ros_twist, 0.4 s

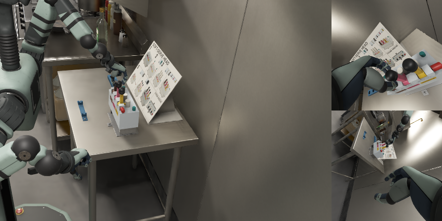R 341 -385 1117, 34 16 -93, 30 91 27, 28, tips 13 11 104, 13 67 106, 5 37 62, -8 34 55. L 451 225 1088, -1 1 -100, -86 -52 1, 33, tips 12 -17 104, 20 -62 105, 5 -62 106, -8 -34 55. Base. Camera 434 -1265 1954, 14 82 -56, 99 -10 10

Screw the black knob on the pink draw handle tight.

right_twist: {linear: {x: 0.000, y: 0.001, z: 0.000}, angular: {x: 0.00, y: 0.00, z: 0.00}}
right_gripper: {position: 0.029}
right_thumb: {thumb_x: 0.000, thumb_y: 0.000, thumb_z: 0.000}
right_index: {index_x: 0.000, index_y: 0.000, index_z: 0.000}
right_middle: {middle_x: 0.000, middle_y: 0.000, middle_z: 0.000}
right_ring: {ring_x: 0.000, ring_y: 0.000, ring_z: 0.000}
left_twist: {linear: {x: 0.001, y: 0.001, z: 0.000}, angular: {x: 0.01, y: -0.03, z: 1.93}}
left_gripper: {position: 0.033}
left_thumb: {thumb_x: 0.000, thumb_y: 0.000, thumb_z: 0.000}
left_index: {index_x: 0.000, index_y: 0.000, index_z: 0.000}
left_middle: {middle_x: 0.000, middle_y: 0.000, middle_z: 0.000}
left_ring: {ring_x: 0.000, ring_y: 0.000, ring_z: 0.000}
cmd_vel: {linear: {x: 0.000, y: 0.000}, angular: {z: 0.000}}
